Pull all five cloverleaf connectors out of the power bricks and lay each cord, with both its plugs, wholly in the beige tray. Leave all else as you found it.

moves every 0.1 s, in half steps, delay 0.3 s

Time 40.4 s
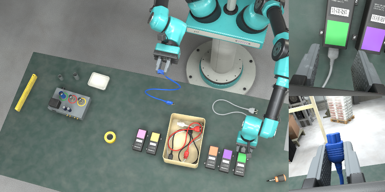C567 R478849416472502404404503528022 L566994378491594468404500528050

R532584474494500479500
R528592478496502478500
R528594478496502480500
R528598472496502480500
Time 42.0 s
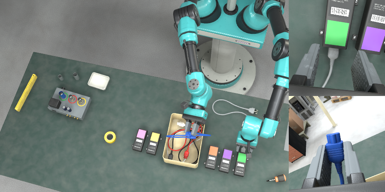C567 R501925377469519407410527535022 L566994378491594468404500528050

R424564520510498533500
R428566525512498531500
R436576525516500525500
R454588523521502514500
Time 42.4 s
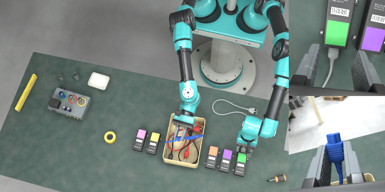C567 R487940378467518407406502534022 L566994378491594468404500528050

R477592518524504500500
R505588512525506488500
R526576506526508478500
R534564501522510472500
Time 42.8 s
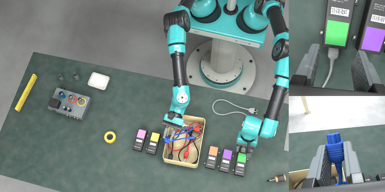C567 R475958383464526410407484533022 L566994378491594468404500528050

R532554498515510467500
R526550498509512467500
R516534497506512474500
R508516499503506486500
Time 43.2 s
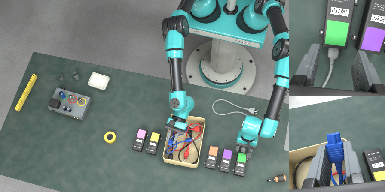C567 R480974385464547419407494537022 L566994378491594468404500528050

hold
hold
hold
R500500500
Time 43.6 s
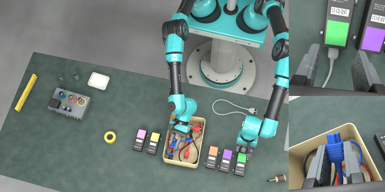C567 R483980384467555423410507543022 L566994378491594468404500528050

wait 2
R506516498501506486500
R510532495500514472500 L502506504500500500487
R511540493498518468500 L506532521500498500500
R508536495498518468500 L509556535500496500500
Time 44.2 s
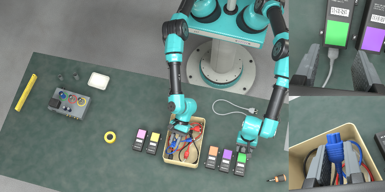C567 R483980384467555423410507543022 L566994378491594468404500528050

R504532494498518470500 L508562529
R502530494496520470500 L505554514
R504530494494520469500 L502546502
R502528494494520469500 L498538496500500500463
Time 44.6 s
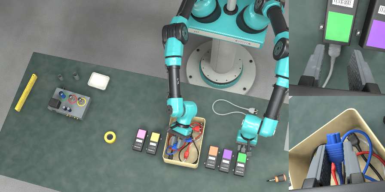C567 R485987383471562427420527554022 L567999382491594468403500526037

R501528492494520469500 L498522494
R499526492494520469500
R496526494494520469500
R496524494494520469500
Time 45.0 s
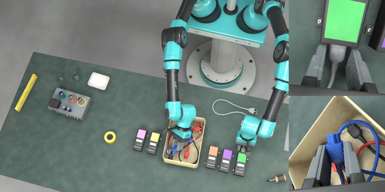C567 R486994382475566429438545564022 L568999383491594468403500526028

R497524492492520469500
R496522494494518473500
R496514498497512484500
R498504498498504494500
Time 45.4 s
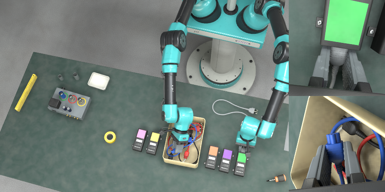C567 R485999380480568430461560570022 L568999383492594468403500526022

hold
hold
R502500500500500500534 L499500508
L503500516
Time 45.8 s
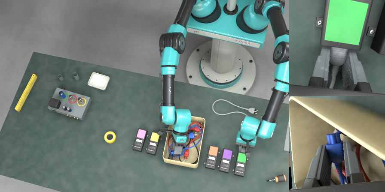C567 R485999379482569430476566571022 L568999383492594468403500526022

R500498502 L504500528
L505500535
L504500526
hold
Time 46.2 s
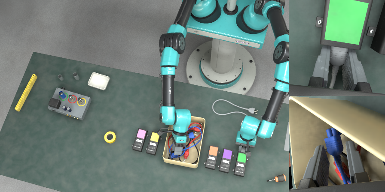C567 R485999379482569430476566571033 L568999383491594466403500526022

hold
R500500500
R502494504 L500492500
R506464525 L502454506
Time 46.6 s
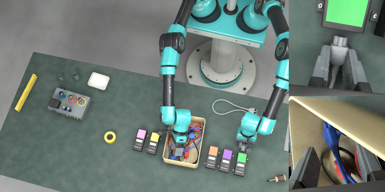C567 R485999380482569430476566571056 L569999388491594468403500526022

R512432547 L501412512498500500500
R512418559 L501392516496502502500
R507420563502502500538 L503392516496504502500
R489424563506506496500 L503394516496504502500
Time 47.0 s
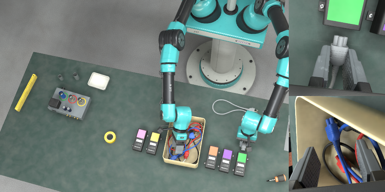C567 R486997383482569430476566571056 L569999389491594467403500526022

R469432566511512491500 L501396518494504502500
R449442566515518489500 L503398518494504502500
R439448566519520487500 L503396518492504501500
R433452563519520485500 L501398518492506501500
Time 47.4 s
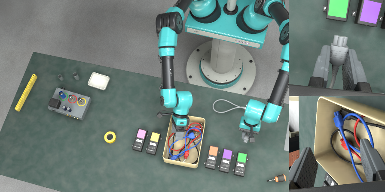C567 R485980397481571432480565573070 L570981393489593464404500528022

R431452561519522485500 L501400518492506501500
R431452563519522485500 L501400518492506501500
R431452563519520487500 L501400518490506503500
R431452563517520487500 L503402518490506503500
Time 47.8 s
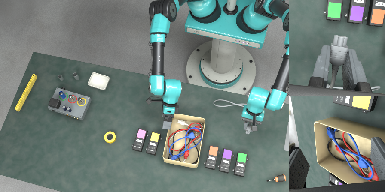C567 R472968411479580444497556583094 L570958396487590459405501532022

R433452563517522487500 L502404520490506501500
R431452563519522487500 L498406520490506501500
R439454558517520487500 L501408518490504501500
R463472535511512491500 L501406518490504501500
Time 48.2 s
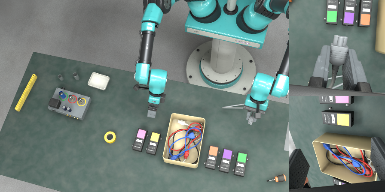C567 R457957425480589459516544588094 L570936401483586452407502536022

R487492511 L501406518490506501500
L501412518490506501500
R500500500 L498412520488506501500
L499412518488506501500
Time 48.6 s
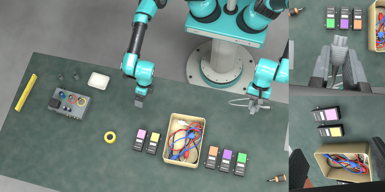C567 R446950434483594470529533590094 L570915405480582446408504540022

R500500500 L499412518488506501500
L495414518488504503500
L493414515488504503500
L491416517486504501500
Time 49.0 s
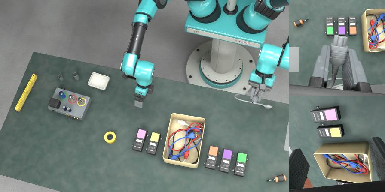C567 R446950434483594471529533590094 L570896409477577440410507543022

L489418515484504501500
L485416517484504503500
L483418515484504503500
L479420514482502503500
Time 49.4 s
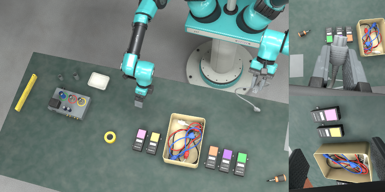C567 R446949434483594471529533590094 L568877413474570433412510545022

L475420514480502502500
L471420516478502502500
L467422513478502502500
L459424513476502504500
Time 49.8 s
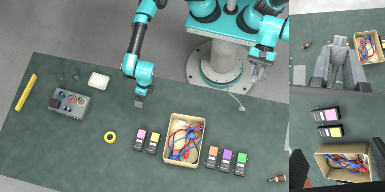C567 R446950434483594471529533590094 L564859416471560425412515546022

L455428513474502504500
L447432510469500506500
L437436509467500506500
L429442509467498508500
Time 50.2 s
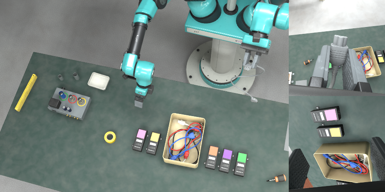C567 R446950434483594471529533590094 L556841419468545416413521544022

L423448506465498509500
L415460504463498507500
L411468503461498507500
L404474503461498509500
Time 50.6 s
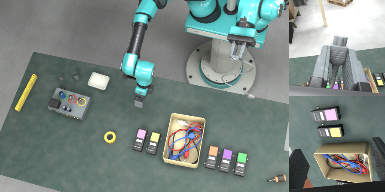C567 R446949434483594471529533590094 L541828421468522408411526538022

L402482500463496509500
L400498498465496505500
L400514494468496502500
L409536489476494498500
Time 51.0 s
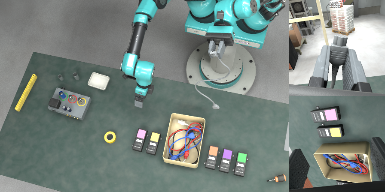C567 R446950434483594471529533590094 L521821422469493405409530528022

L417560486487492493500
L437582481497492488500
L458596477505492484500
L476602474511494485500
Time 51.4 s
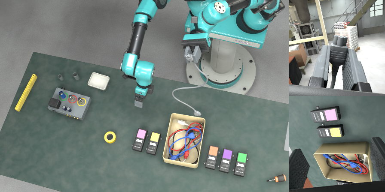C567 R446950434483594471529533590094 L500827420472474408408535518022

L484606471515494487500
L494606467513494491500
L503604464510496495500
L515600461510496501500
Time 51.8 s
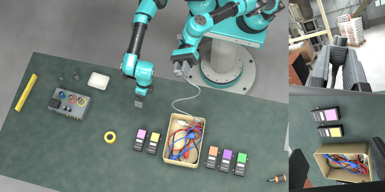C567 R446949434483594471529533590094 L492848415474481405411544515022

L523594458508496507500
L532588454503498514500
L540582451498500520500
L546576451496500522500
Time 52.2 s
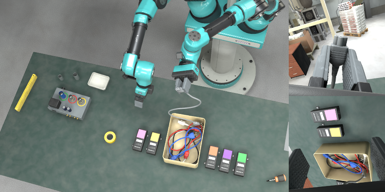C567 R446950434483594471529533590094 L493870407477488403412544515022

L548572452496500524500
L544576449498500524500
L536582451498500520500
L524590454503498514500
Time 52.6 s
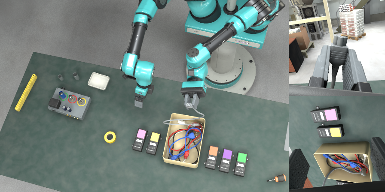C567 R446950434483594471529533590094 L503888396479484403406531515022

L509598459507496509500
L489600465510494499500
L474602470515494491500
L464602477523496490500
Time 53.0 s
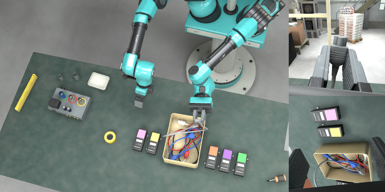C567 R446950434483594471529533590094 L509907386483482403403517514022

L461600481529498488500
L465594483535500493500
L471584486538502497500
L477570490538504501500
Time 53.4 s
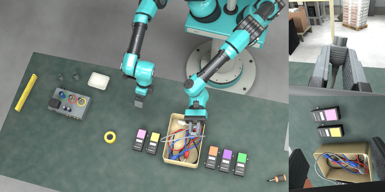C567 R446950434483594471529533590094 L503930380486497401403521513022

L480560494538504505500
L486558497537502509500
L488564501537502509500
L490578505536502507500
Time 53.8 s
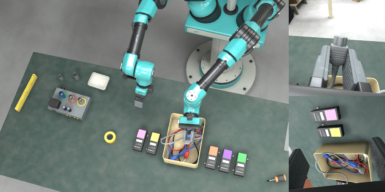C567 R446949434483594471529533590094 L497948377485524404404518520022

L491596511536500505500
L497602518530498502500
L499598518524496500500
L499560512514496499500
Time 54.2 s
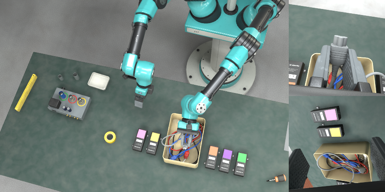C567 R446950434483594471529533590094 L494964378482549415403507524022

L502520504506498500500
hold
hold
hold
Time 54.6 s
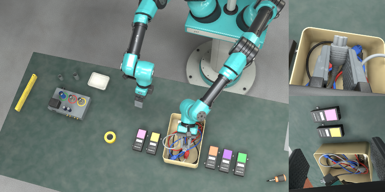C567 R446950434483594471529533590094 L494980381484561422403503522022

hold
hold
hold
hold
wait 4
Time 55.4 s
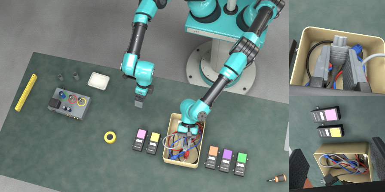C567 R446950434483594471529533590094 L494980381484561423403503522022

hold
hold
hold
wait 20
L542486497512504495500
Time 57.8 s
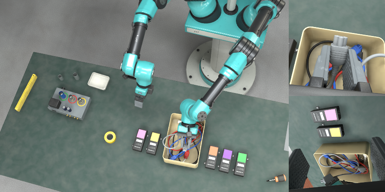C567 R446950434483594471529533590094 L494980381484561423403503522022

L587472493525508492500
L603460488529510492500
L595456487531508490500
L584440478527504490500
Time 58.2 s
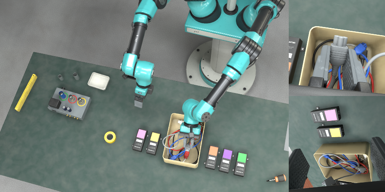C567 R446949434483594471529533590094 L501978380484566427403504524022

L570430471521500492500
L554434472517496493500
L540444475512496495500
L532450476510498495500
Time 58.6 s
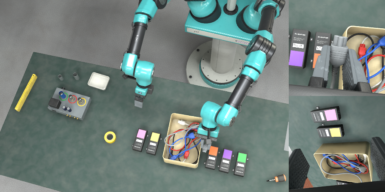C567 R446950434483594471529533590094 L520966376486581443405505530022

L523464486508498497500
L510488495
hold
hold
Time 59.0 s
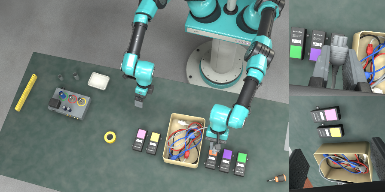C567 R446950434483594471529533590094 L529954371490586450404505528022

hold
hold
hold
hold
